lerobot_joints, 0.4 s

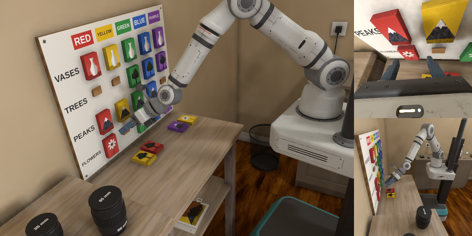R joints -48 44 100 37 -21 -11, 586 503 919, 68 43 -60, 38 -90 -21, 64. Torso joints 500. Camera -200 1028 1436, 62 -63 -47, -74 -66 -9
{"j1.pos": -47.5, "j2.pos": 44.4, "j3.pos": 99.9, "j4.pos": 37.3, "j5.pos": -20.7, "j6.pos": -10.6, "grip.pos": 59, "t1.pos": 500.5}

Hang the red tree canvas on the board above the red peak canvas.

{"j1.pos": -41.7, "j2.pos": 44.5, "j3.pos": 96.1, "j4.pos": 27.3, "j5.pos": 1.5, "j6.pos": -0.4, "grip.pos": 59, "t1.pos": 500.5}
